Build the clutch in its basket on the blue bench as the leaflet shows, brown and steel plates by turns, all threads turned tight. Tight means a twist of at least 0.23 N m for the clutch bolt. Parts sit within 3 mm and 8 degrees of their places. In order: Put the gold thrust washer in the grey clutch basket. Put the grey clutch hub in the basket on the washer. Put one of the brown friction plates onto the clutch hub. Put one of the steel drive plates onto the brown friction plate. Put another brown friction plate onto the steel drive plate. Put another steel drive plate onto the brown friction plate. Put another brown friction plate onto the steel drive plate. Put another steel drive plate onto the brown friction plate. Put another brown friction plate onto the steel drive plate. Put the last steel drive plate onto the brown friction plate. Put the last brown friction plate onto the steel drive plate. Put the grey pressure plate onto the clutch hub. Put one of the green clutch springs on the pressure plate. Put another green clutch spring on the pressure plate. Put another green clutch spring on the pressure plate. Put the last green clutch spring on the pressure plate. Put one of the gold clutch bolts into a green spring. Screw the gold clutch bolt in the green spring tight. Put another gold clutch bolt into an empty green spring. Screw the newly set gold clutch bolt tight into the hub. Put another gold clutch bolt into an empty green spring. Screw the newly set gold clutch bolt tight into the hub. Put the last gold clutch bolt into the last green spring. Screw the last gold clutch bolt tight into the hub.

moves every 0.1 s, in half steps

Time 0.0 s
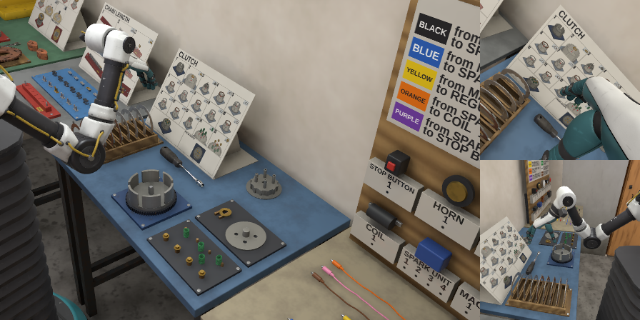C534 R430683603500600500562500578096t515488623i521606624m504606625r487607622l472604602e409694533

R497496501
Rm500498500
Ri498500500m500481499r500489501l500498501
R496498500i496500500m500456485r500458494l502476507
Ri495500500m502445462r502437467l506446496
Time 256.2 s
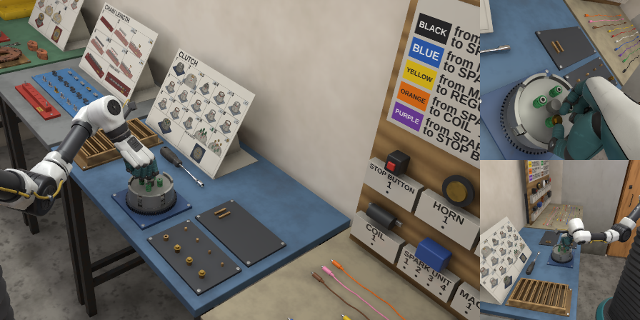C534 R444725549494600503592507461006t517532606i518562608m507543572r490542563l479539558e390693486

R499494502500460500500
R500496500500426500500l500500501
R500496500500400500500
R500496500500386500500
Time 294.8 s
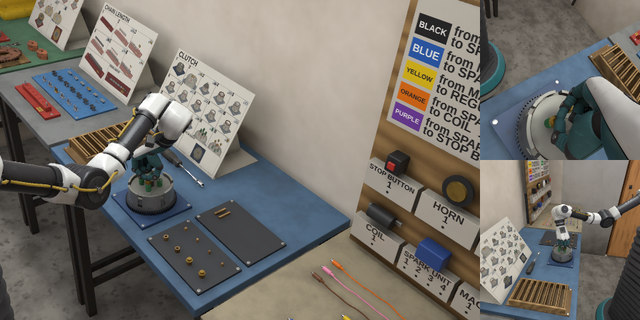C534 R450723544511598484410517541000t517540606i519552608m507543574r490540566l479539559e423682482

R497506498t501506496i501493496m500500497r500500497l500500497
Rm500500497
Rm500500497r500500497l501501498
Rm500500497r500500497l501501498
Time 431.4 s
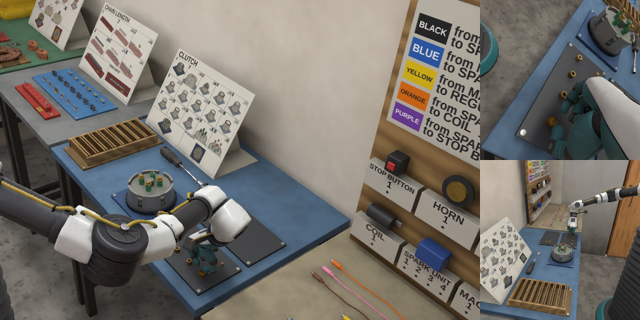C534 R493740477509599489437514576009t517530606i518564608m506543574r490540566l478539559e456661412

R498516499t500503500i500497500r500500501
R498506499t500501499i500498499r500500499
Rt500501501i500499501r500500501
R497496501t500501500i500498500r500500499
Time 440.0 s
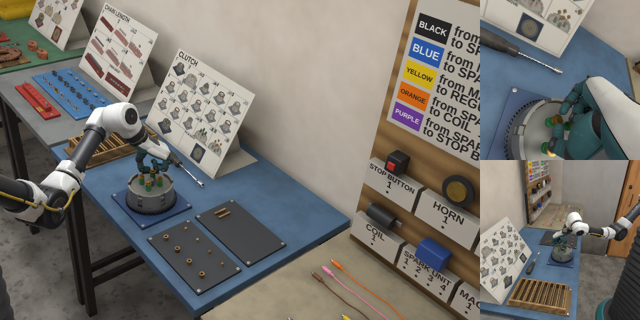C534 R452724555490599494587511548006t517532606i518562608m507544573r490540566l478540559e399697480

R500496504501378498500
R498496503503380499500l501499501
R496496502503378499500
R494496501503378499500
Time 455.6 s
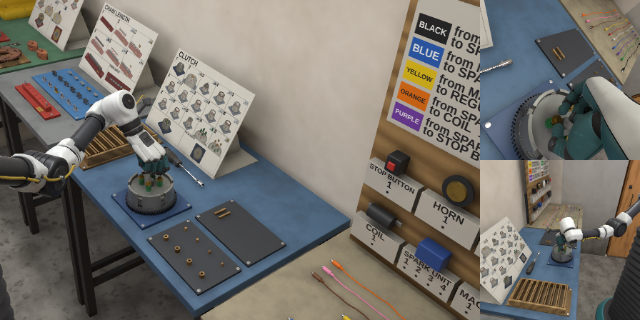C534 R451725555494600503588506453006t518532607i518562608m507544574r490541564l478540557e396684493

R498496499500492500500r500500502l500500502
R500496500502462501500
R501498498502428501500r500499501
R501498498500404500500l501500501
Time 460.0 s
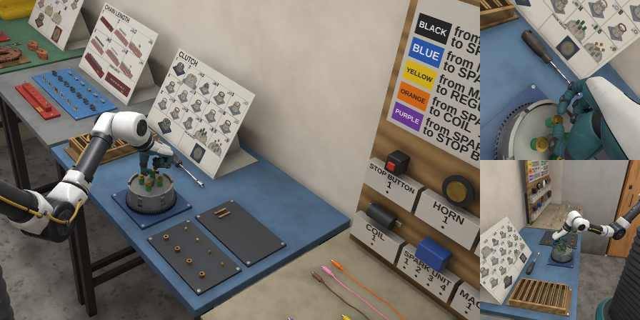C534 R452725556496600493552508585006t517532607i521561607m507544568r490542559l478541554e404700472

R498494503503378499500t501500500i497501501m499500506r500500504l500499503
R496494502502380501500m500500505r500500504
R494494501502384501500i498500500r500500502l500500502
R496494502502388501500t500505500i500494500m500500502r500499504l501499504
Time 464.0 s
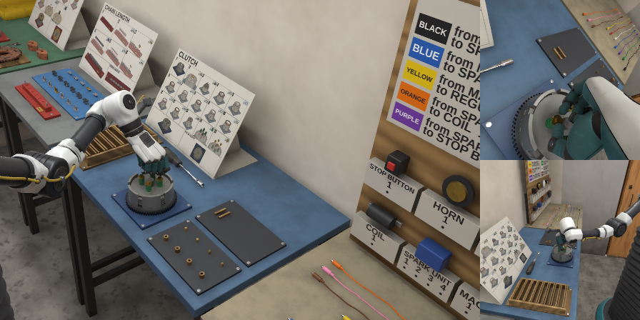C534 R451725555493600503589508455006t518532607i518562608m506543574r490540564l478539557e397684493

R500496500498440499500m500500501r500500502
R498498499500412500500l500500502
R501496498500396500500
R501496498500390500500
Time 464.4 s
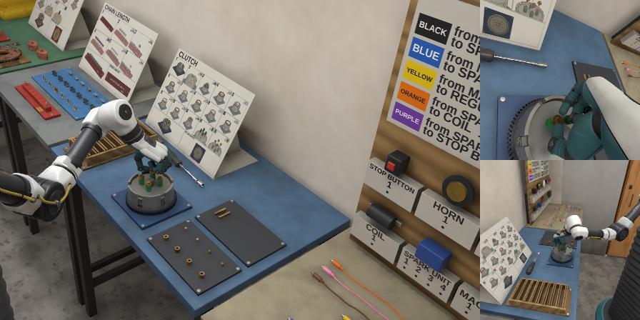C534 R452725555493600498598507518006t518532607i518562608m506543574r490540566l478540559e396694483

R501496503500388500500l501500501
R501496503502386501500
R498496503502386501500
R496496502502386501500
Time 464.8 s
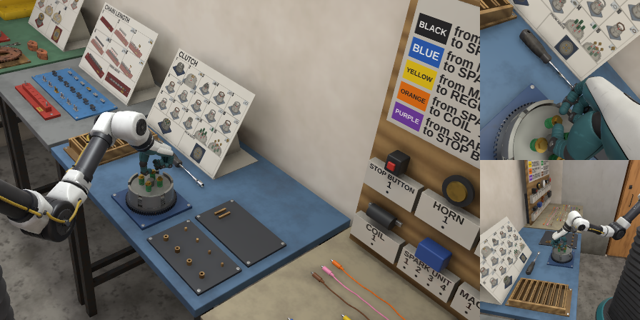C534 R452725556496600493553508584006t518532607i518562608m506543574r490540566l479540559e404700473

R496496502502386501500
R497496501502388501500
R496494502501388503500t500503500i500496500
R494494501501388503500t500505500i500494500
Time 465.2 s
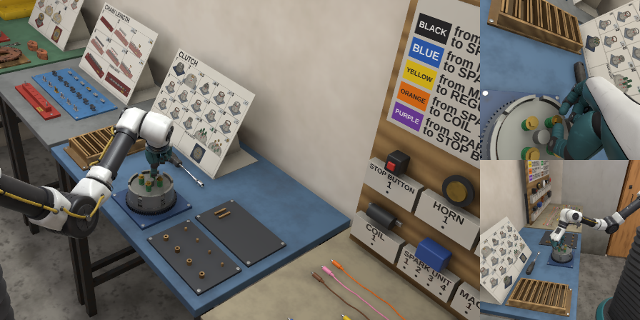C534 R452725556503600492475508597004t518533607i518560608m506543574r490540566l479540559e418694471

R494494501501392503500
R496496500501400503500t500498500i501494500
R494496498499414502500i501494499
R494496498499450502500t500499499i500498498
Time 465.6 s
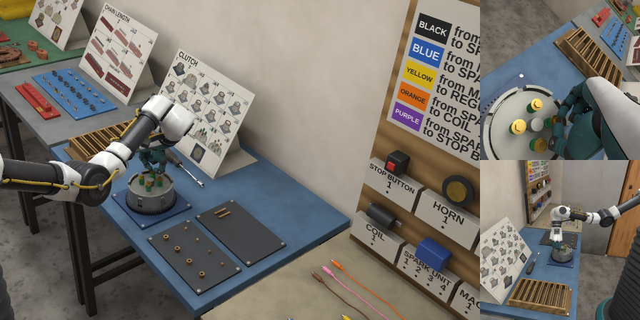C534 R452725557506600495420508560001t518533607i519555609m506543574r490540566l479540559e423681483

R498496496499494502500t500504498i500497497m500500498r500500498l500500499
R500496496500542500500m500500497r500500497l500500498
R500496496501578498500i500496499m500500497l500500497
R499496494501600498500t501504498i501495498m500500497r500500498
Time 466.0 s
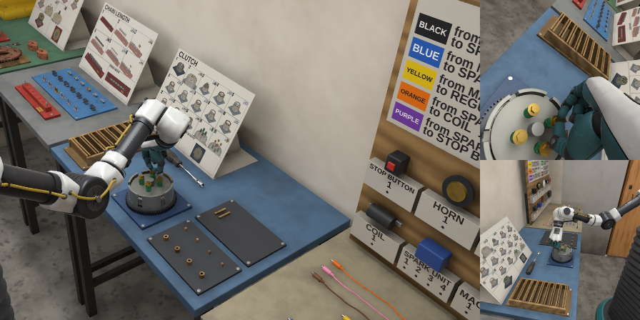C534 R452725557504600494446508584000t517534606i519555608m506543571r490540563l479540557e423686478

R499498494500606500500m500500497r500501498l500500498
R498498496500610500500t501505498i501494497m500500497r500501498l500501498
R498498496500608500500t501506497i501493496r500501498
R496498495501608498500m500501498r500501498l500501498
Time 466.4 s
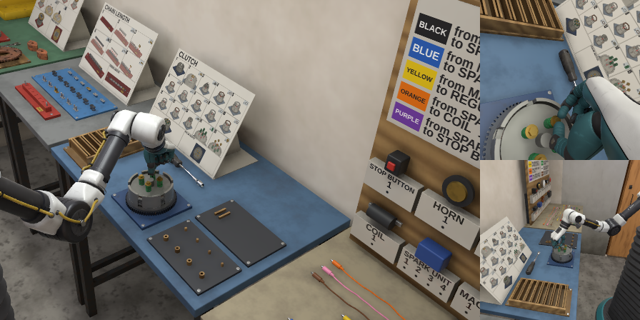C534 R453725556498600493521508597000t517535606i519555608m507544568r490541561l479541555e414697470

R496498495501610498500t502508496i502491495m500501498r499501498
R495498497498610499500
R495498497498610499500t501509496i502490495m500500498r500501498l500500499
R492498497499610497500
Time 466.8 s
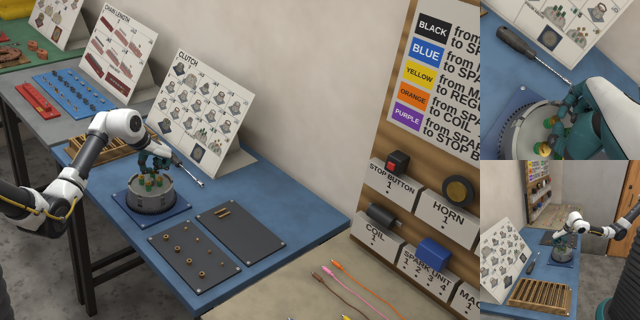C534 R453725555493600496584508553000t518535607i520555608m507545566r490542558l478541553e401699475

R492498497499610497500t500511495i501489494m500500498r500501498l500500498
R492498497498610499500
R491498499498608499500
R493498500498596499500t502512494i498489493m500500499r500500499l500501499
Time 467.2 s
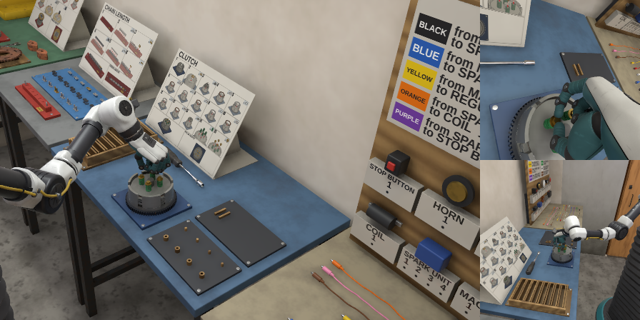C534 R452725555493600501597507479000t516535607i524554609m507545564r490543557l478541551e396691487

R493498500498574499500t503511494
R496498500498522499500t502505497i499494496
R497498501500462500500t500499500i504499500m500500501r500500501l500499501
R497498501502416501500t499497500i504502500
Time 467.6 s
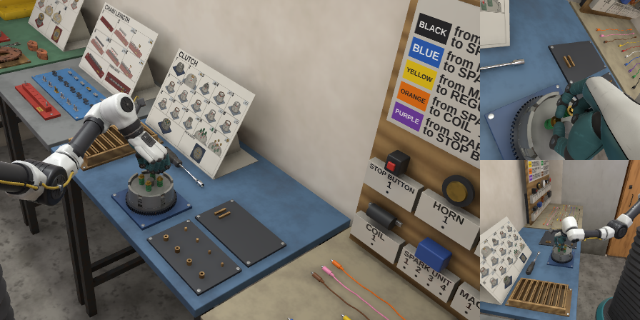C534 R452725555493600501597507477000t517534607i523554608m507545564r490543557l478541551e396688490

R499498502500390500500t499495500i502504500
R499496502500380500500i502505500
R499494502500378500500t500499500i501506500m500500501r500500501l501500501
R501496503501376498500t501501500i498504500m500499505r500500502l500500503
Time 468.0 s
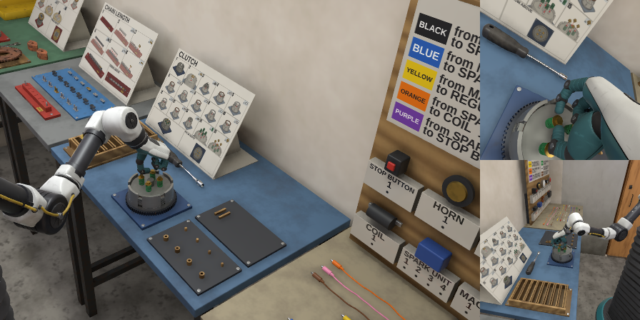C534 R452725555494600494580508559007t516530607i525561608m507544565r490543558l478541553e399698477

R501496503503378499500i495502500m500499507r500497504l500500503
R498494503502378501500t501501500m500499507r500497504l500499502
R496494502502380501500i497500500r500499502l501500502
R494494501502382501500m500500503r500500502l501498503
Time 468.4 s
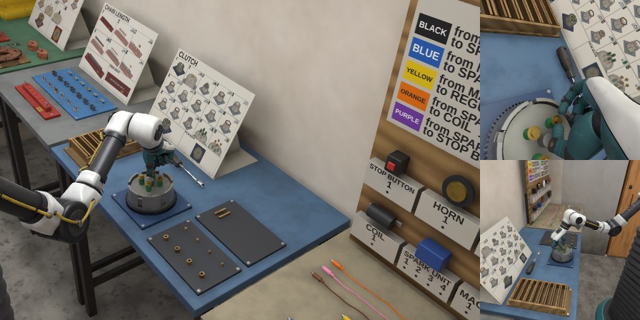C534 R452725556500600492506508599006t517532607i520562608m507543573r490540562l478540556e413698470

R494494501502384501500i498500499r500500502
R496494502501390503500t500505500i499494500r500500504l501499503
R496494502501394503500
R494492501502400501500
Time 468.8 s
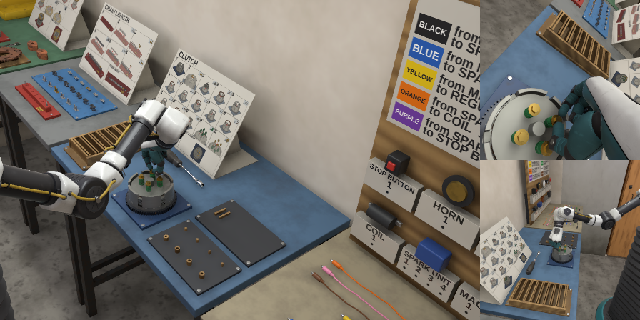C534 R452725557505600494434508575002t517534607i518559610m507543574r490540566l479539559e422686478

R494494498502416501500t500500499i500497498
R495496497499432502500t501504497i502493495m500500498r500500498l500501498
R496496495500448500500t501508495i502490493m500500497r500500497l500500497
R498494496500480500500t501508496i502491494m500500497r500500497
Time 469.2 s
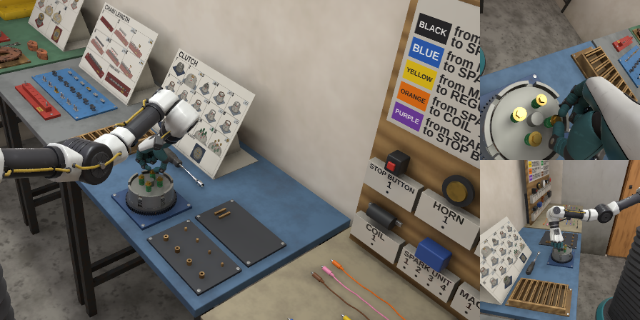C534 R452725557506600497408507538001t518535606i518558608m507543572r490540564l479539557e423671490

R498494496500516500500t500504498i501494496m500500497r500500497l501500497
R498494496500548500500t501505497m500500497r500500497
R499496497501566498500t500502498i500498499m500500497r500500497l501501498
R499496497501576498500t501504497i501496498m500500497r500500497l500500498
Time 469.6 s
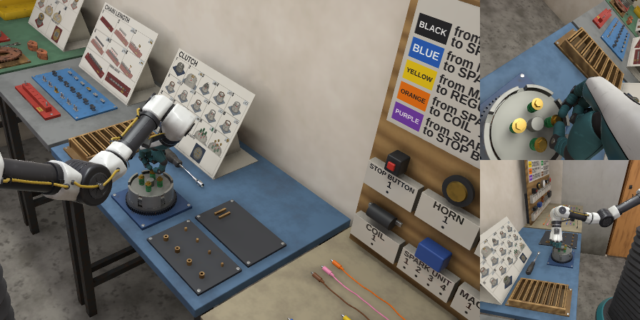C534 R452725557506600495423508563000t517535606i519557607m507543569r490540561l479540555e423680483

R499496497500588500500t501505497i501495498m500500497l500500498
R499496497500600500500t501507496i501493496m500500497r500501497l500500498
R498498496501608498500t502508496m500500497l500501498
R498498496501614498500t502509496i501492496m500501498
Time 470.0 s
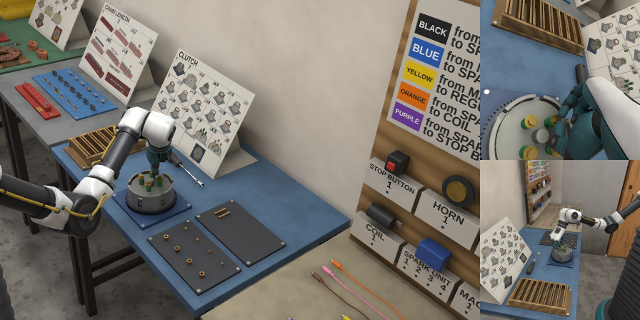C534 R453725556501600492492508599000t517535605i519556607m507543564r490541557l479540552e419694471

R498498496501616498500t503510495i502491495m500501498r499501499l500501499
R497498498500616500500m500501499l500501499
R495498497498618499500t502511495i502490495r499501499
R495498497499616497500
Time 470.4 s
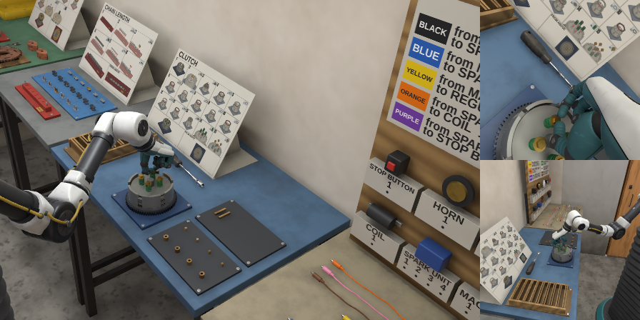C534 R453725555494600494569508572000t517536606i519556607m507545563r490542556l478541551e405700472

R494498498499616497500
R494498498498618499500
R494498498498618499500
R494498498497614498500
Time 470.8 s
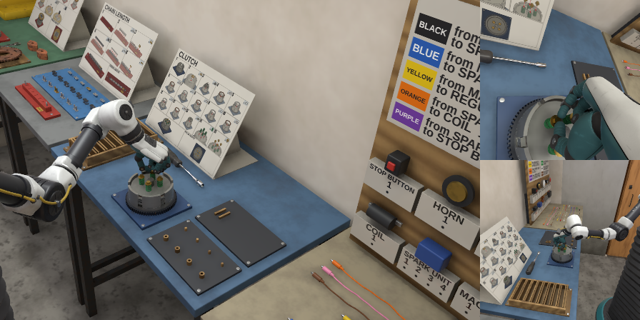C534 R452725555492600501600508497000t516535606i519556608m507545563r490542556l478541551e396694483

R494498498497598498500
R494498498498574499500t503510495i501492496r500501500
R496498500498544499500t501504498i500496498
Rt500499500i500501500r500499500
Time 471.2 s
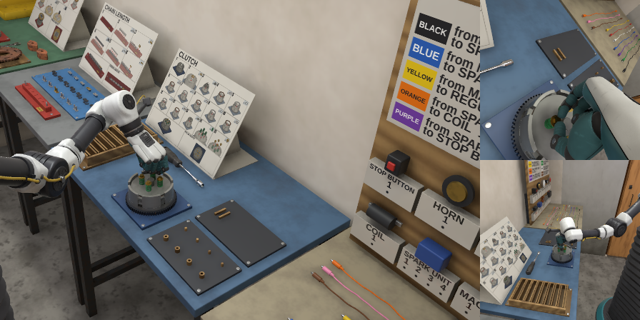C534 R452725555494600503588507452000t516535606i519556608m507545563r490543556l478541551e397684493

Rt500497500i500503500r500499500
Rt500495501i500505500
Rt500496500
Rt501499500i500503500m500499505r500500503l500499501
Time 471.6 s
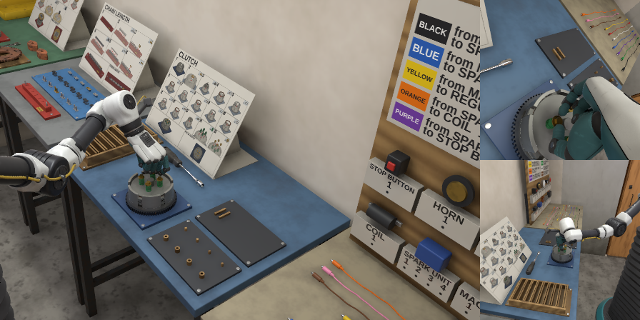C534 R452725555494600502588507452007t516531606i519560608m507545563r490541556l478541551e397684494

Ri499502500m500498507r500499503l500498505
Rm500499507r500499507l500499504
Rm499500506l501499506
Rr500500504
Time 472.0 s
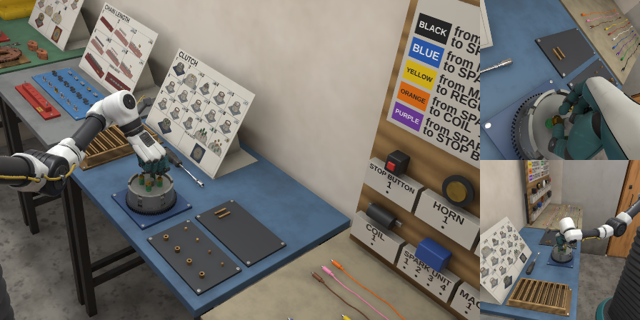C534 R451725555494600502588507452006t517532606i518562608m506543572r490540563l478539557e397684494

Rm500500502r500500502l501499504
Rm500501502r500500502l500500502
R497496498500498500500
R497496498502472501500r500500501
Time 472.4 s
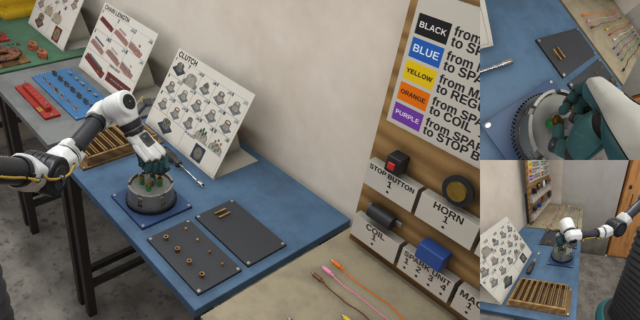C534 R451725555493600502589507455006t517532606i518562608m506544574r490540565l478539559e397684494

R498498499503438499500
R499498497503410499500
R501496498500394500500
R502496501501388498500
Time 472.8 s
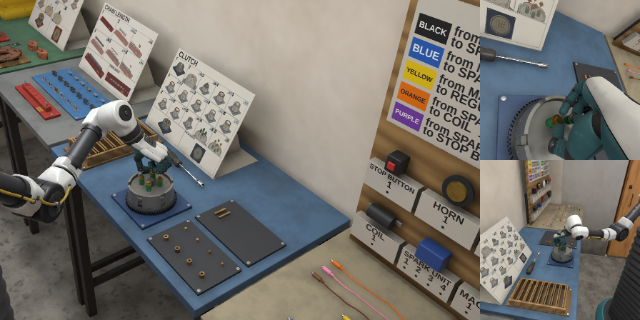C534 R452725555493600498598508520006t517532606i518562608m506544574r490540566l478539560e396695483

R501498503501386498500
R499498502500384500500
R498496503500384500500
R496496502502384501500
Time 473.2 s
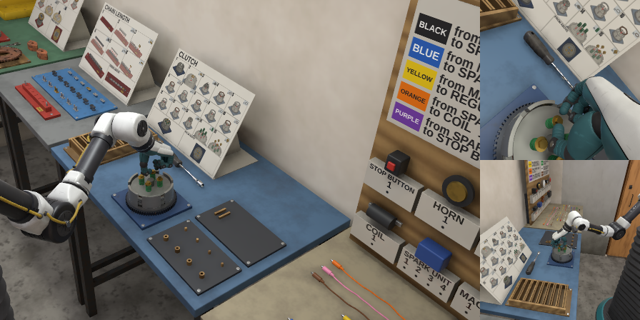C534 R452725556497600493550507586006t517532606i518562608m506544574r490540566l478539560e405700472

R496496502502386501500
R497496501502386501500
R494494501500388500500t500502500i500498500
R494494501499390502500t501505500i501495500
